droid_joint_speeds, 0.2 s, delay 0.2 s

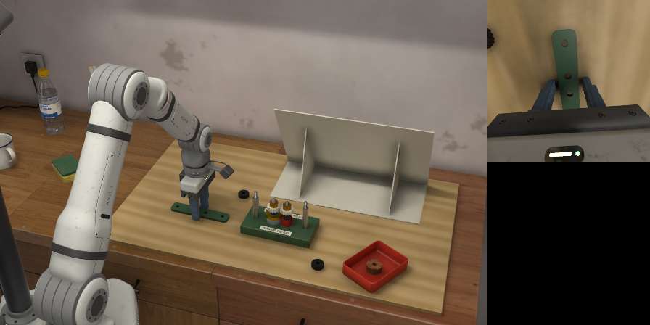R joints -55 31 108 0 41 -93, 356 417 24, 0 0 -100, -54 -84 0, 45. Torso joints 518. Base. Camera 230 -961 1077, 15 82 -55, 98 -19 -2

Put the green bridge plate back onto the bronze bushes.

[0.00, 0.00, 0.00, 0.00, 0.00, 0.00, 0.75, 0.000, 0.000, 0.000, 0.00]
